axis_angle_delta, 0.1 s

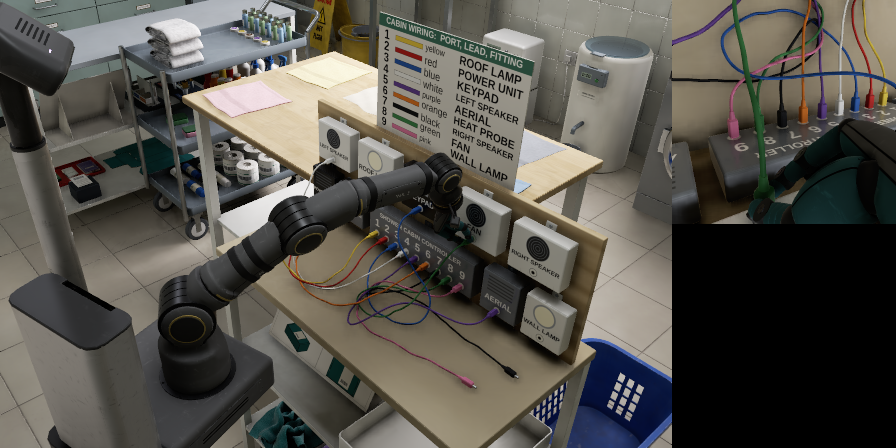R 589 -314 214, 51 -57 -64, 4 76 -65, 2, tips 19 30 104, 15 50 106, 5 38 53. Base. Camera -547 -762 1054, 68 48 -56, 57 -82 -1

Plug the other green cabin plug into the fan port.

position: -0.1 0.0 0.0; rotation: 0.33 -0.94 0.00 0.2; gripper: 0.4; thumb: -0.1 -0.2 -0.1; index: -0.1 0.1 -0.1; middle: 0.0 0.0 0.0
base: 0.0 0.0 0.0
